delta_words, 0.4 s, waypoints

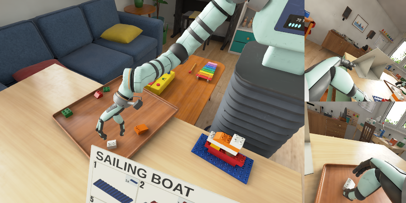R -135 479 325, 9 92 -37, -98 1 -20, 44, tips 13 11 104, 17 68 105, 4 68 105. L 561 397 112, -89 16 43, 43 -5 90, 81, tips 13 10 103, 18 -89 104, 3 -89 105. Base. Camera 549, 0 70 71, 100 0 0

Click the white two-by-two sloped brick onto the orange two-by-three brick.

R left 14 down 16 away 3 cw 1 open 1t500501500m500500500 L right 0 tipaway 0 B500500500
